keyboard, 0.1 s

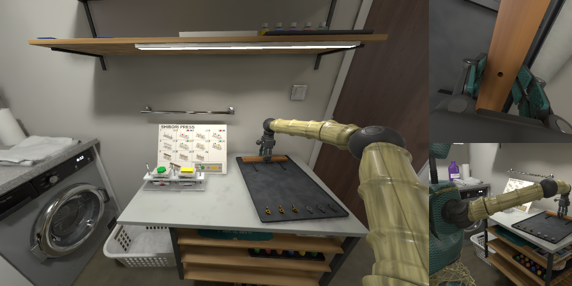R 342 505 843, 0 100 1, -8 -1 100, 56. Base. Camera 539, 0 43 91, 100 0 0

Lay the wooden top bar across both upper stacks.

> a1 r12 s2 x11
